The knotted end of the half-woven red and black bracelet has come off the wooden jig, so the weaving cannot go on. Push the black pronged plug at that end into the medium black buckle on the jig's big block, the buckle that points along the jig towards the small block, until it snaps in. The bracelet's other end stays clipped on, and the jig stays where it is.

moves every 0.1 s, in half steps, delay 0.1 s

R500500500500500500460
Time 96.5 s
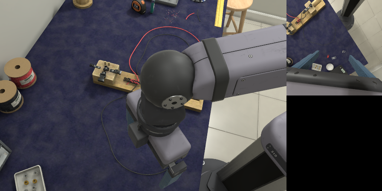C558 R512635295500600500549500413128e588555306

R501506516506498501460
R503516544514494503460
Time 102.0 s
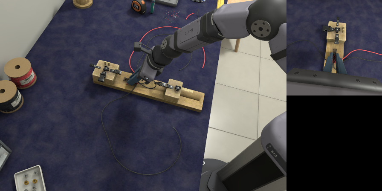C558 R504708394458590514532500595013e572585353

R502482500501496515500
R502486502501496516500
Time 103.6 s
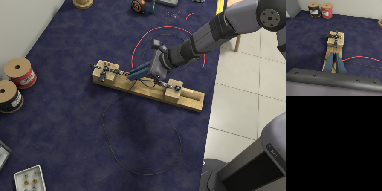C558 R503701395434574514526505596013e578583357

R489498502499500504500
R489500502
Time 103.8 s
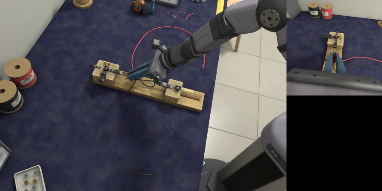C558 R502701395433573513526506596013e578583357

R493500503500500502500
R496502501
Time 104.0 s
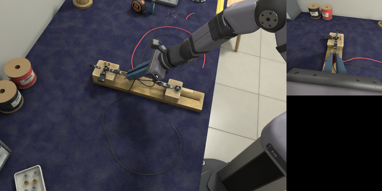C558 R502701396433573513526506596013e578584358

R496502501
R494500501498500498500
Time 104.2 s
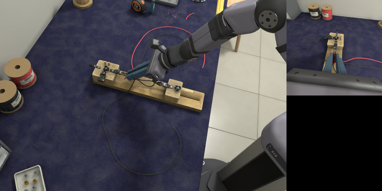C558 R501701396432573513526507596013e577584358

R496498501497500493500
hold
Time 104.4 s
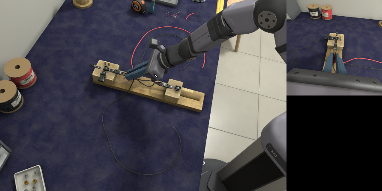C558 R501701396434574512526507596013e577584358

R498500500500500498500
hold
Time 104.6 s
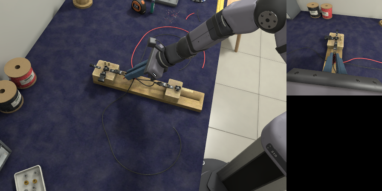C558 R501701396435575512526507596013e577584357

R500500500
hold
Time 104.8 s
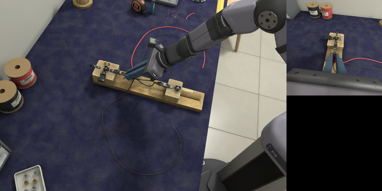C558 R501701396435575512526507596013e577584357

R496498499497500495500
R491496502496500489500
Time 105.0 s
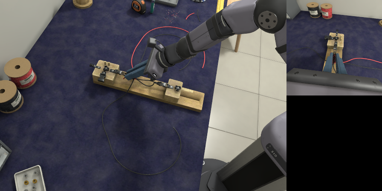C558 R501701396435575512526507596013e577584357

R487496503498500489500
R487496503498500491500
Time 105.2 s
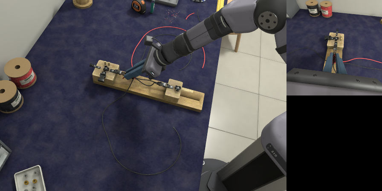C558 R500700396439578511526507596013e577584356

R487496503499500494500
R489496504
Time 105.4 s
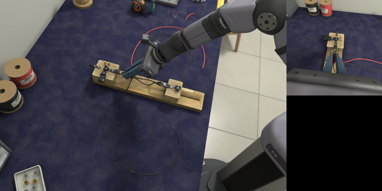C558 R499700396441580510527507596013e576584356

R491498504500500500500
R493498503
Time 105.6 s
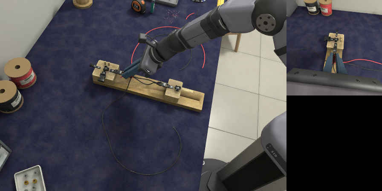C558 R498700396442581510527507596013e575584355

hold
hold
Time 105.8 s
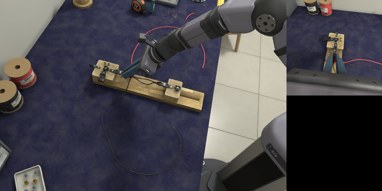C558 R498700397443581510527507596013e575584355

R498498502
R500498502
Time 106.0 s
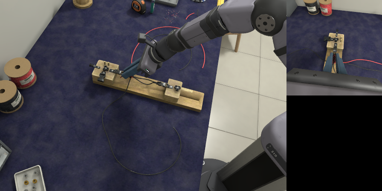C558 R498700397443581510527507596013e575584355

R502498500
hold
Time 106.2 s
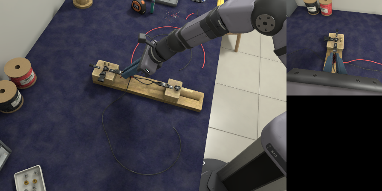C558 R498700397442581510527507596013e575584355

hold
R502498500500500500533
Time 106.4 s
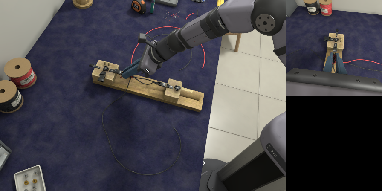C558 R498700397442581510527507596013e575584355

hold
hold
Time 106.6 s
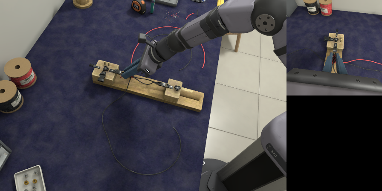C558 R498700397442581510527507596015e575584355

R500500500
hold
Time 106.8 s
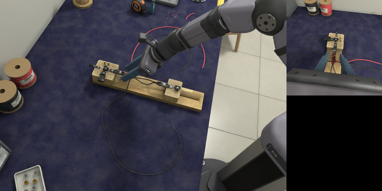C558 R498700397442581511527507596046e575584355

hold
R500498500
R502490498
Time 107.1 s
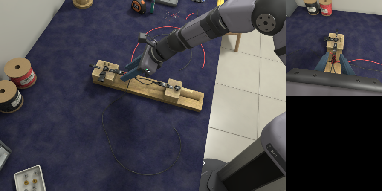C558 R498700397442581510527507596046e575584355

R506476499
R515454497
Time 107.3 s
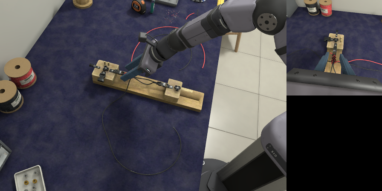C558 R498699396442581510527507596046e576583355

R524436495
R529426496
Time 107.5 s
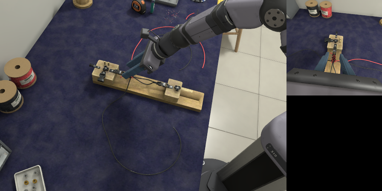C558 R500693396442581511527507596046e578580354

R530432494
R526442495
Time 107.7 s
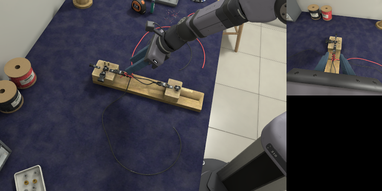C558 R503685396442581511527506596046e581574352

R521454496
R515470497
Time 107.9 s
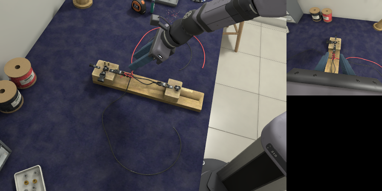C558 R506679395442581511527506596046e585569349

R509484498
R502492498
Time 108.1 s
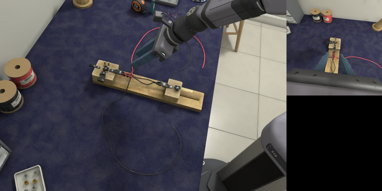C558 R507676395442581511527507596046e587566348

hold
hold
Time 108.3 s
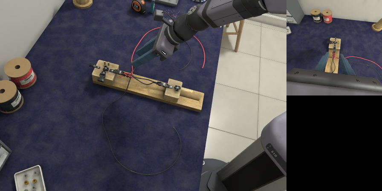C558 R508675395442581510527507596046e588565348

hold
hold
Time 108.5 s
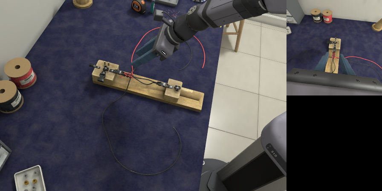C558 R508676395442581510527507596046e588565348

hold
hold
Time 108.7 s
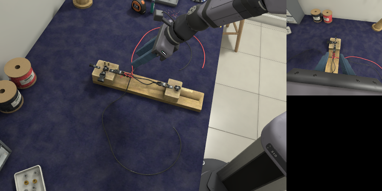C558 R507676395442581510527507596046e588565348

hold
hold
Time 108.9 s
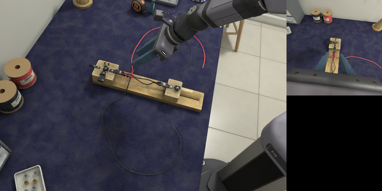C558 R507676395442581510527507596046e588565348

hold
hold
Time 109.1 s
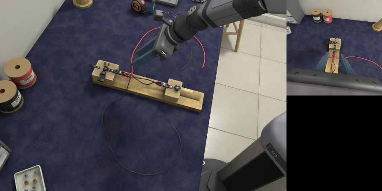C558 R507676395442581510527507596046e588565348

done
